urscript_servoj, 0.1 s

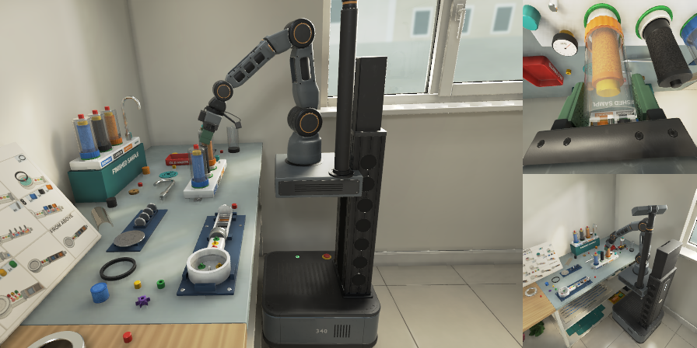R joints -15 -2 130 -1 26 2, 441 101 153, 42 11 -90, -24 97 0, 55. Torso joints 444. Base. Camera 166 1244 427, 5 -94 -35, -100 -4 -4
servoj([-0.2620, -0.0363, 2.2718, -0.0161, 0.4590, 0.0274])
rq_move(105)
set_torso([0.444])
set_base([0.000, 0.000, 0.0000])

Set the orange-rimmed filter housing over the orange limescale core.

servoj([-0.2621, -0.0137, 2.2900, -0.0180, 0.4192, 0.0292])
rq_move(131)
set_base([0.000, 0.000, 0.0001])
